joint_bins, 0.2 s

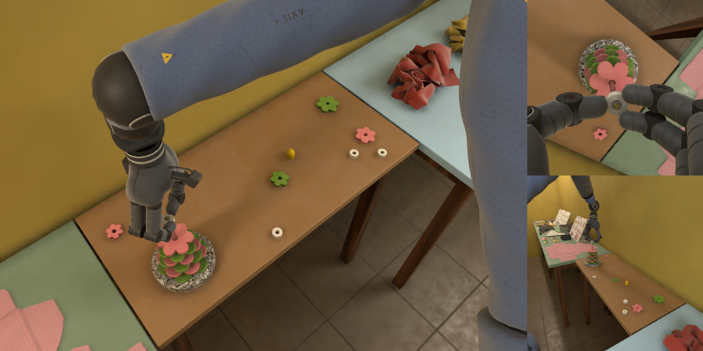R joints -15 129 7 112 -62 35 49, 610 -557 196, -3 9 -100, 19 98 8, 12, tips 0 -19 158, 15 16 160, -15 15 160. Torso joints 546. Base. Camera 378 -192 893, 8 -57 -82, -99 -13 0

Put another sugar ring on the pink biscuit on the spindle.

124 125 128 129 131 123 129 0 128 128 128 128 128 128 128 128 128 128 128 128 128
